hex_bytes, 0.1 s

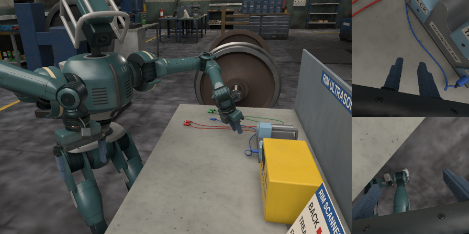R -266 430 702, 0 100 0, -71 0 -71, 110. L 264 552 1187, 40 89 24, 50 1 -87, 27. Base. Camera 633, -1 38 93, 100 2 0

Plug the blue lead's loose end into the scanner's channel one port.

80080080080080080000082D79580586C814716C1D800800800
